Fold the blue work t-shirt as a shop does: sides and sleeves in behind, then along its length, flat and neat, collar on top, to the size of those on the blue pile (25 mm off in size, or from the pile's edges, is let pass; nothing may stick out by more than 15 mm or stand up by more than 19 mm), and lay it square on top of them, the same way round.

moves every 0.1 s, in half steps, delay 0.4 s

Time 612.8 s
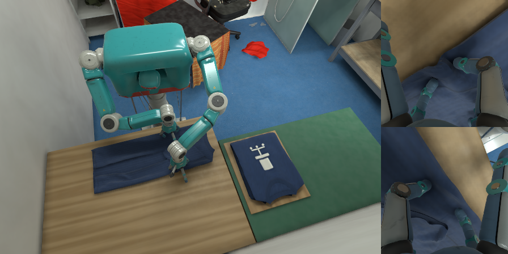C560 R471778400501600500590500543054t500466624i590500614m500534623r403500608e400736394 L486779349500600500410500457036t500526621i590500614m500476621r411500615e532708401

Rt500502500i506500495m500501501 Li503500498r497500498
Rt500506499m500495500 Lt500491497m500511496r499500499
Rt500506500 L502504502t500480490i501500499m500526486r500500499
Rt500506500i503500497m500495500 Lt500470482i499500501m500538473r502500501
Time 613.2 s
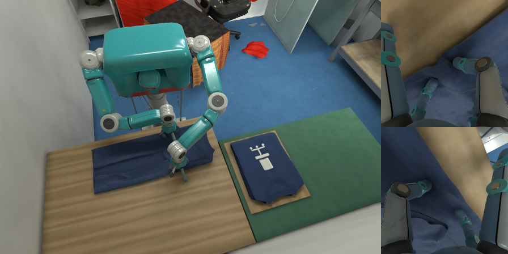C560 R471778400501600500590500543054t500466623i590500614m500534623r403500608e400736394 L486779349500600500410500457037t500526622i587500616m500476621r412500615e532708401

R498504500500500502500t500505500m500495500 Lt500475484i497500502m500532476r506500504
Rt500506500m500495500 L500500502t500482489i497500502m500522485r506500504
Rt500506500 Li497500502m500522484r506500504
R498502500t500506500m500496500 L500502500t500480486i496500502m500524481r506500503
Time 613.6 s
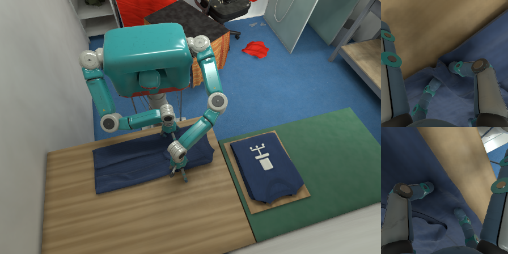C560 R472778400501600500590500543046t500471623i595500610m500531623r403500608e400736394 L486780349500600500410500457004t500511616i589500614m500493613r411500614e532708401

Rt500506499m500496500 Lt500477484i496500503m500527479r506500503
Rt500506499m500496500 L502504502t500475483i496500502m500527478r506500503
R498504502t500506499m500496500 Li496500502m500528477r505500503
Rt500505500m500496500 Lt500474481i499500501m500529475
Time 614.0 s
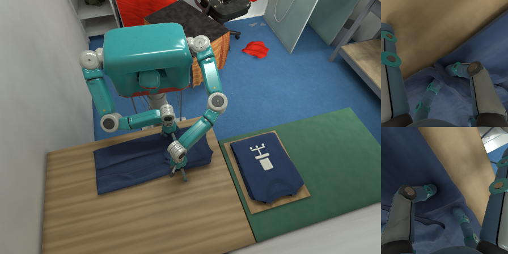C560 R471778400500600500590500543039t500476624i593500611m500528623r403500608e400736394 L486780349500600500410500457003t500511619i586500617m500494615r415500617e532708401

Rt500505500m500496500 L502504502t500474480i497500501m500530474r505500503
Rt500505500m500499501 Lt500474479i498500501r505500503
Rt500506499m500501500 Li499500500m500531472
Rt500506499 Lt500474478i498500501m500532471
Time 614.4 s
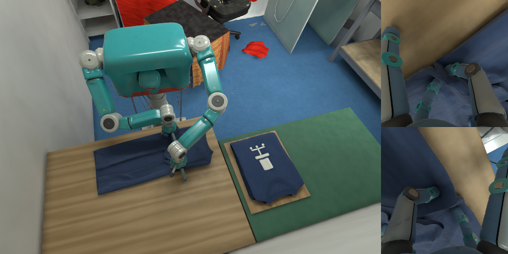C560 R471778400500600500590500543031t500481623i593500611m500525623r403500608e400736394 L486779349500600500410500457002t500510620i581500620m500494617r419500619e532708401

Rt500506499 L502504502r502500501
R500502502t500505500
Rt500505500m500501501
Rt500505500 Li499500500
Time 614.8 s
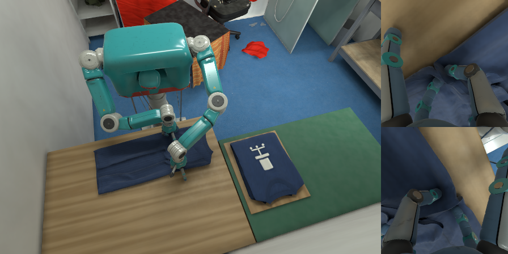C560 R471778400500600500590500543025t500486623i593500611m500525623r403500608e400736394 L486779349500600500410500457002t500509621i579500620m500494618r421500620e532708401

R500504502t500507496m500491497r501500501
R500504502t500519487i501500499m500472486r504500503 Li499500500
Rt500528476i498500502m500460472r505500504 Li499500501
Rt500524478i496500503m500465472r505500504 L500502502
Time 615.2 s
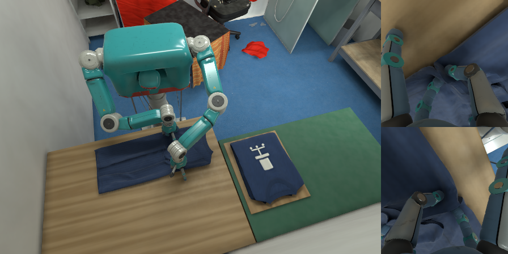C560 R471778400500600500590500543022t500490624i593500611m500526623r403500608e400736394 L486779349500600500410500457002t500509621i578500621m500494618r421500620e532708401

Rt500522480i495500504m500469475r505500504
R500500502i495500503r505500504 L502504502
R500502502i495500503r506500504 Li501500499
Ri496500503r506500504
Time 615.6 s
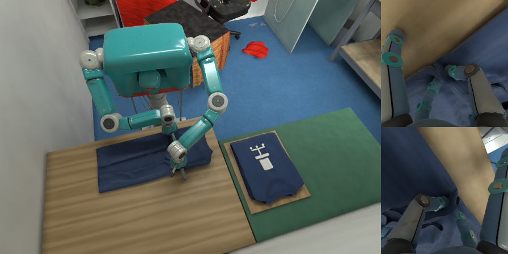C560 R471779400500600500590500543001t500500618i591500613m500514618r407500611e400736394 L486779349500600500410500457002t500509621i577500622m500494618r421500620e532708401

Ri494500503m500468475r506500504
Ri495500503r506500503 Li499500500
Ri498500501r506500503
Rt500522480i497500501r506500503
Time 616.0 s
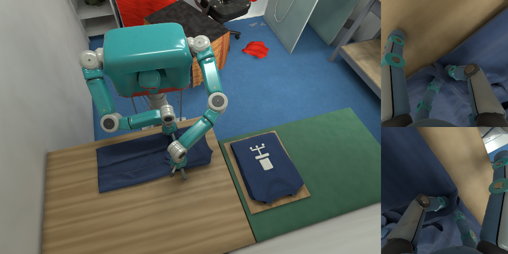C560 R471779400500600500590500543001t500500618i585500617m500514618r414500616e400736394 L486779349500600500410500457002t500509621i576500622m500494618r421500620e532708401

Rm500468474
Ri497500501
Ri497500501r504500502
Ri497500501
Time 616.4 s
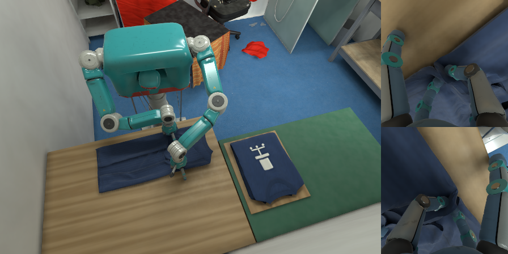C560 R471779400500600500590500543001t500500619i581500620m500514619r418500618e400736394 L486779349500600500410500457002t500509621i575500622m500494618r421500620e533708401

Rr504500502 L502502502
R500498502 L502500502
R502494502502500498500 L504496501500500498500
R505488503r504500502 L506490501501500496500
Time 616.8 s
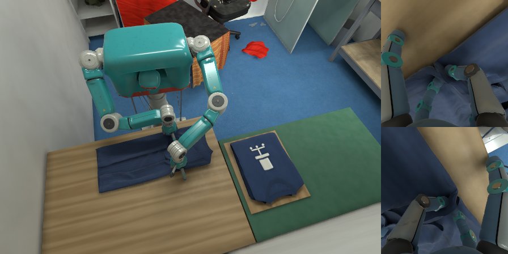C560 R471779400500600500590500543001t500500619i577500621m500514619r420500619e400736394 L486779349500600500410500457002t500509621i575500622m500494618r421500620e533708401

R505482503501500496500r504500502 L507482503501500494500m500531470
R509474505501500494500 L509474505501500494500r502500501
R511468504503500493500t500523479 L513468504501500494500
R515464508503500493500 L515464506501500492500
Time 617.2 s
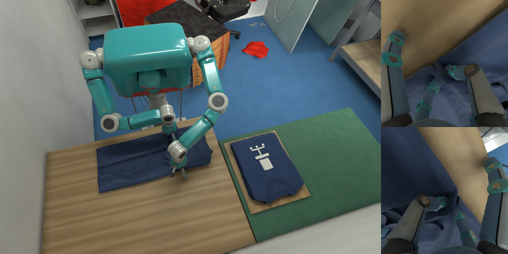C560 R472778400501600500590499543001t500500619i575500622m500514619r421500620e400736394 L486779349501600500410501457002t500509621i575500622m500494618r421500620e533708401

R517464508503500491500 L517464506503500491500
R517466508503500491500 L517464506503500491500
R519466507503500491500 L519466507502500490500r501500500
R521468507503500491500 L521468507502500490500
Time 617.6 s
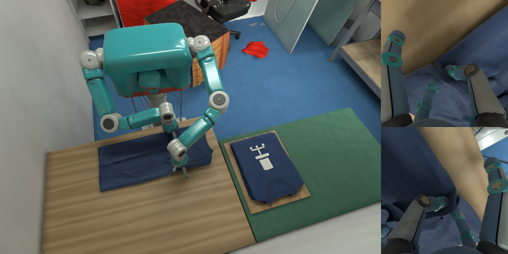C560 R474773400505600502590494543001t500500619i575500622m500514619r424500622e400735393 L489773350505600502410506457002t500509621i575500622m500494619r422500621e534704401

R521470507502500490500 L521470507503500491500r501500500
R522470509502500490500 L522472509503500491500r502500501
R524472509501500492500 L526472508502500490500
R526474508501500492500m500467473 L527472508502500490500
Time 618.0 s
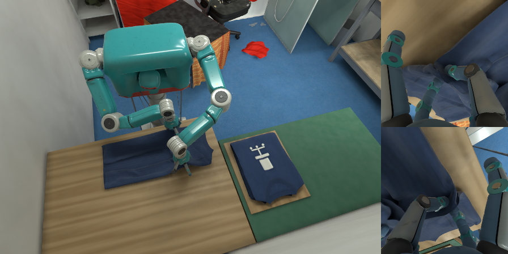C560 R478766402512599504590488543001t500500619i575500622m500514619r424500622e402734393 L493766351513599504411513457002t500509621i575500622m500494619r423500621e536700400

R528474510502500490500 L526472510503500491500
R528474512502500490500 L528474510503500491500
R528474512503500491500 L530474510502500490500
R530476512503500491500 L532476509502500490500
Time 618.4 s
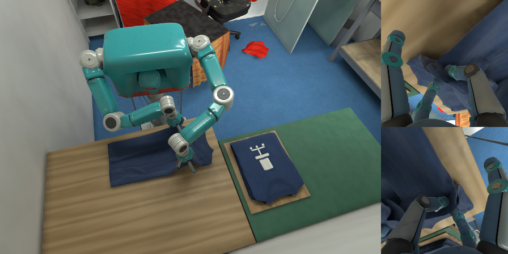C560 R483760403519598505589481542001t500500619i575500622m500514619r424500622e405732393 L499760352519598506412520458002t500509621i575500622m500494619r424500622e538695400

R532480509503500491500 L530478512503500491500m500532469
R530482510503500491500 L528480510503500491500
R526484510501500492500 L526484508501500494500
R519486507501500494500 L520486509501500494500
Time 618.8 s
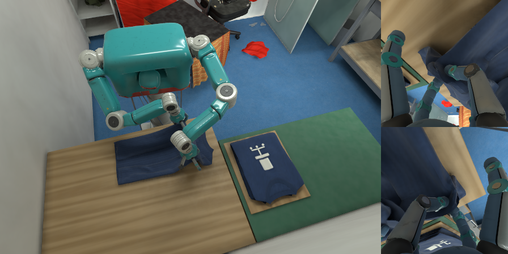C560 R490755405526596508587474542000t500500619i575500622m500514619r424500622e409731394 L505755354526596508413527458002t500509621i575500622m500494619r425500622e541692401

R515490506501500496500 L515490508
R511492504 L509492505502500498500
R505494503500500498500 L507496503
L502496502
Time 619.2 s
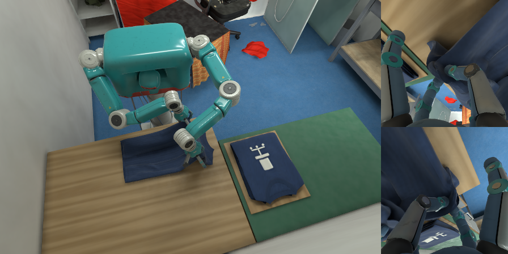C560 R496751407531595509585468541000t500500619i575500622m500514619r424500622e413729395 L511752356531595509415532459002t500509621i575500622m500493619r425500622e544689402

R500498502
hold
hold
hold
